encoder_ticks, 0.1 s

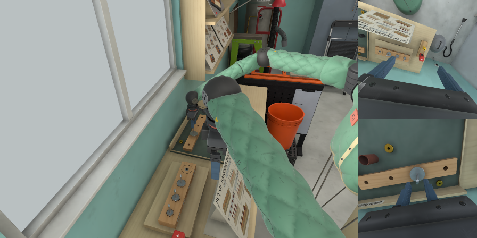R joints 81 50 -104 83 -93 68 -142, 857 -403 126, 0 0 -100, 6 100 0, 32. L joints 105 64 -83 121 106 -104 59, 619 316 584, 0 0 -100, 0 100 0, 110. Torso joints 862. Base. Camera 581 770 1058, 25 -77 -59, -96 -26 -6
2974,2614,860,2987,985,2823,429,32,3244,2777,1104,3425,3258,866,2724,110,862,0,0,2048

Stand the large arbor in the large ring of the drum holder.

2954,2605,859,2970,979,2806,425,32,3244,2776,1104,3424,3258,866,2724,110,862,0,0,2048
